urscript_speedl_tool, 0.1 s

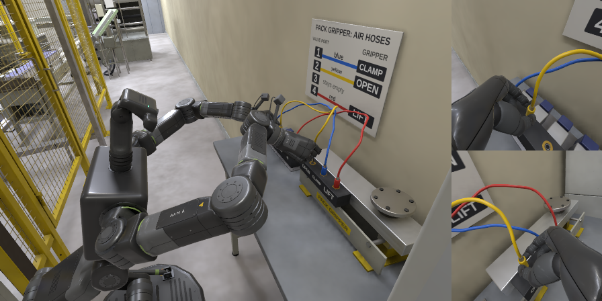R 250 471 717, 59 65 49, 64 0 -77, 2, tips 15 35 124, 16 60 125, 7 45 63, -10 43 56, -22 42 50. L 195 538 1012, 70 71 -10, -17 3 -99, 2, tips 16 -35 124, 17 -59 126, 7 -45 62, -10 -44 56, -22 -42 51. Base. Camera 1498, -4 53 85, 100 7 0

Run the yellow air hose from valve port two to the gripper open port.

speedl(in_tool([-0.023, -0.001, 0.027, 0.00, 0.00, 0.00]), a=5) # right
rq_move(255) # right
set_thumb([0.000, 0.000, 0.000]) # right
set_index([0.000, 0.000, 0.000]) # right
set_middle([0.000, 0.000, 0.000]) # right
set_ring([0.000, 0.000, 0.000]) # right
set_little([0.000, 0.000, 0.000]) # right
speedl(in_tool([-0.019, 0.001, 0.031, 0.00, 0.00, 0.00]), a=5) # left
rq_move(255) # left
set_thumb([0.000, 0.000, 0.000]) # left
set_index([0.000, 0.000, 0.000]) # left
set_middle([0.000, 0.000, 0.000]) # left
set_ring([0.000, 0.000, 0.000]) # left
set_little([0.000, 0.000, 0.000]) # left
set_base([0.000, 0.000, 0.00])
